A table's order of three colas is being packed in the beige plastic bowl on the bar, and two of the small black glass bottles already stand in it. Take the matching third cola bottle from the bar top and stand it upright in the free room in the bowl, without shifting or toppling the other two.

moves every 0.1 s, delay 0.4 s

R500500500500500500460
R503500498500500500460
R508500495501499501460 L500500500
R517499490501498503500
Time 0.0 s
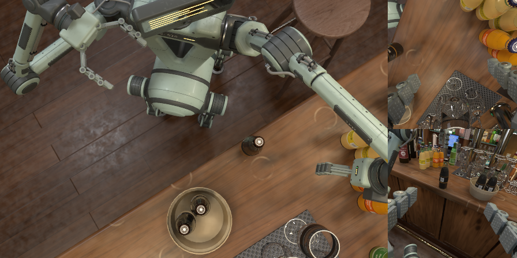C581 R463687316579522442440504420116e370742327 L586689252500600500597500477116e550668317

R527499484502498504500
R535499479502498505500
R540499476502497506500
R543498475503496506461
R544498474503496506500e537481477
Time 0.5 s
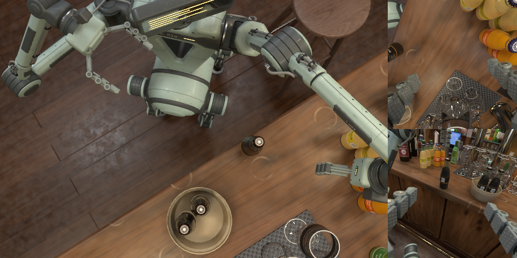C581 R468687313579525444442503419116e372739324 L586689252500600500597500477116e550668317

R544499474503497506500
R543499474503497506500
R543499474502496506500
R543500474502496506500
R543501475502497506500
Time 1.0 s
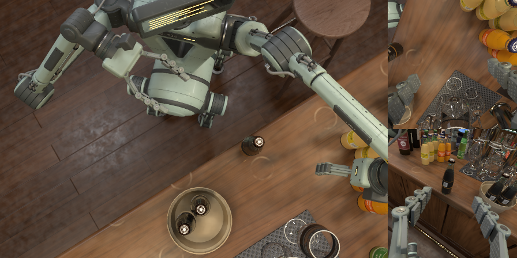C581 R491686299579538451447502415075e388728313 L586689252500600500597500477116e550668317

R541502476502497505500
R536504480502497504500
R529506483502498504500
R520506488501499503500
R512504494500499501500
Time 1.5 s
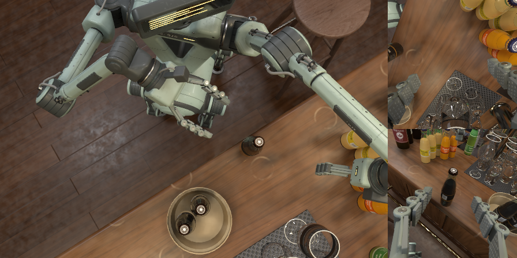C581 R514687285576550459453500412075e408719305 L586689252500600500597500477116e550668317

R506503497500500500500
hold
hold
R500500500500500500487
R505502498
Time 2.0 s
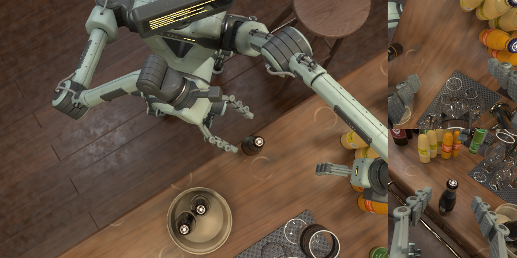C581 R526690278574556463456500410075e421715303 L586689252500600500597500477116e550668317

R512507495
R520513492e514508495
R525517489
R524517489
R519513491500500500460
R512509494500500500460
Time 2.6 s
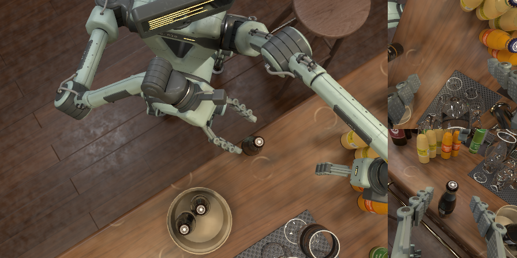C581 R529691277574556463456500410064e422715302 L586689252500600500597500477116e550668317

R507505497500500499460
R503503498500500499460
R501501499500500500468
hold
hold
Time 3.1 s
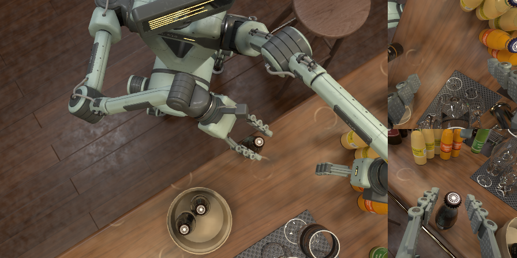C581 R540699272574556463456500410038e430719300 L586689252500600500597500477116e550668317

hold
hold
R500501500e491489504
Re482477510
Re481471513
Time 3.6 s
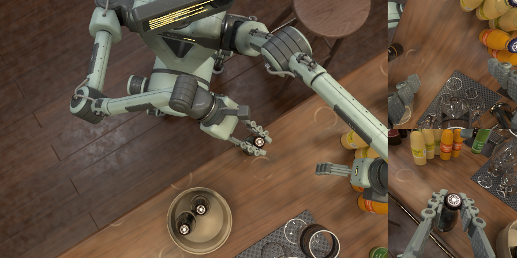C581 R541699271574556463456500410025e430719300 L586689252500600500597500477116e550668317

Re483471515
Re486471516
R500496499e493479512
R500489499e500487507
R498475496499502500500
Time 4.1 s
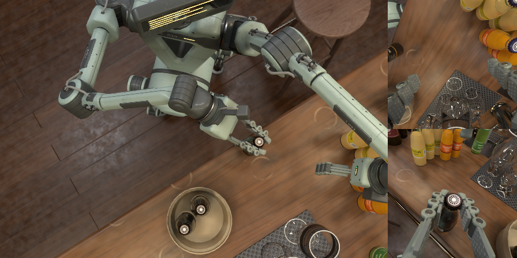C581 R541699271575556463456501410025e425711304 L586689252500600500597500477116e550668317

R495463492499505500500
R492460482499510499500
R489465471500516499500
R486472465500519500500
R486479465499519500500
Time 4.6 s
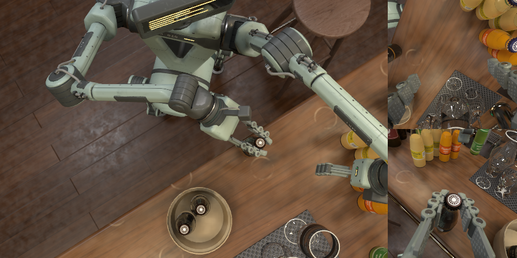C581 R540695270574556463455500411025e422701309 L586689251500600500597500477116e550668317

R487485467499520499500
R487489467499520499500
R486492467499520500500
R486494467499519500500
R485495466500519500500
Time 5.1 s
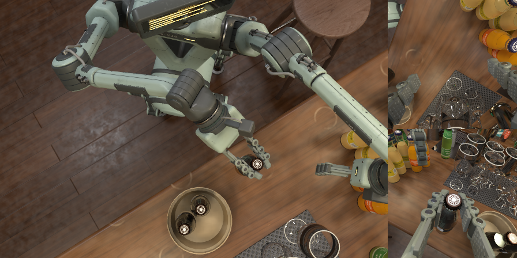C581 R534678255560557444432500427025e431689316 L586689252500600500597500477116e550668317

R485497464500520500500
R482499463499520500500
R479501462499519500500
R475504468499515500500
R474508477499511500500
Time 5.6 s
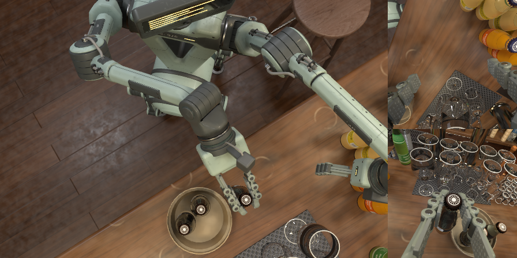C581 R527674237536556426410500456025e443685320 L586689252500600500597500477116e550668317

R477508486500506500500
R485507493
R494505499
hold
hold
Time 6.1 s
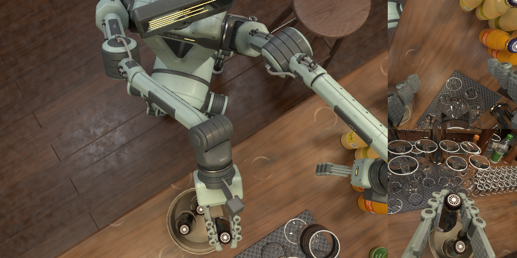C581 R515676219512556418401500485025e457687321 L587689252500600500597500477116e550668317

hold
hold
R500505500
R500513498
R500523497
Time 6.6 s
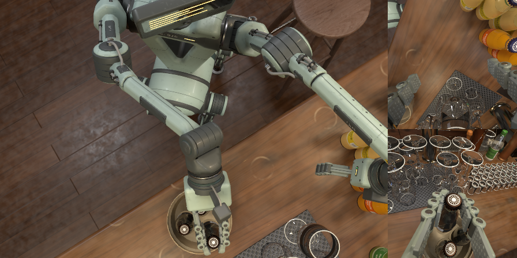C581 R511678217511556418401500487025e453688319 L586689252500600500597500477116e550668317

R500529498e479503494
R500529499
R500525501
R500519501
R499514501
R499509501
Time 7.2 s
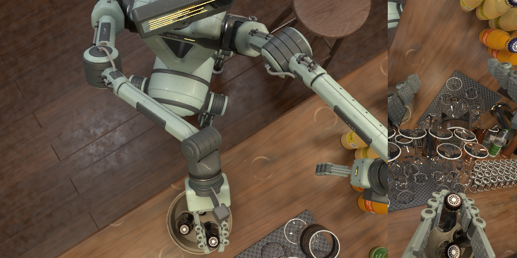C581 R511689216511556418401500487025e444690316 L586689252500600500597500477116e550669317

R500506501500500500512
hold
hold
hold
hold
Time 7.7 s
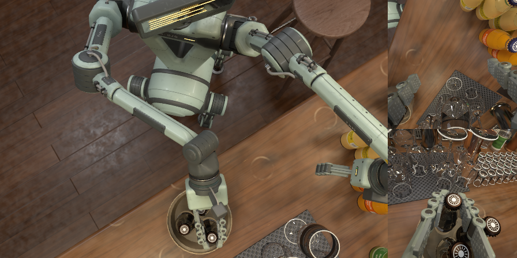C581 R511698216511556418401500487025e440691315 L586689252500600500597500477116e550669317

R500501500
hold
hold
hold
R500496503
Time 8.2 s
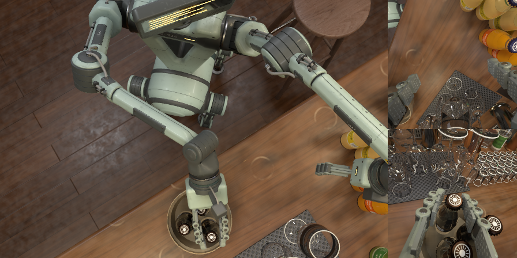C581 R511698216511556418401500487038e439691314 L586689252500600500597500477116e550669317

R499490509
R497481517
R496474524
R496469528
R496467529500500500540
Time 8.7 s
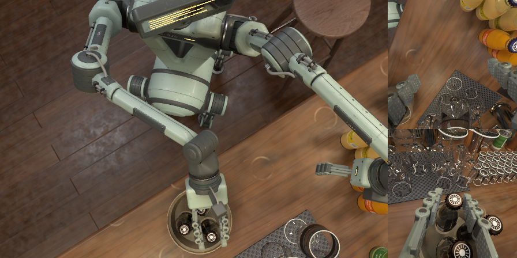C581 R511697217511556418401500487039e439690315 L586689252500600500597500477116e550669317

R497471525500500500540
R498477519500500500540
R499485512500500500540
R499491507500500500540
R499496503501500500540
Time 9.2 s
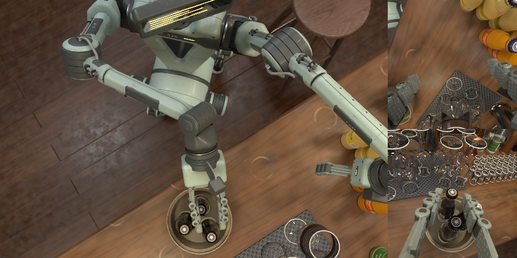C581 R509684229511556418401500487038e436683321 L586689252500600500597500477116e550669317

R500498501500500500530
hold
R500500500
hold
hold
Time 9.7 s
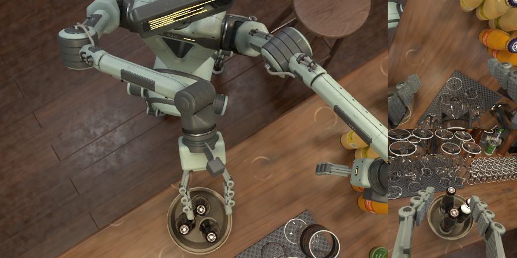C581 R508676236511556418401500487074e436680325 L586689252500600500597500477116e550669317

hold
hold
hold
hold
hold
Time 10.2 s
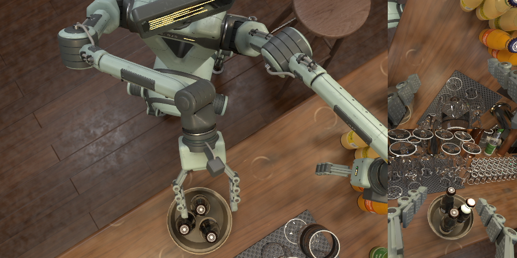C581 R508676236511556418401500487090e436680325 L586689252500600500597500477116e550669317

hold
hold
hold
hold
hold
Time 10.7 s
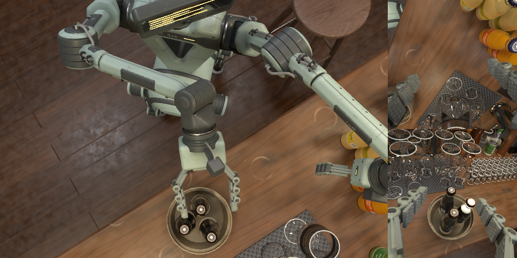C581 R508676236511556418401500487090e436680325 L586689252500600500597500477116e550669317

done
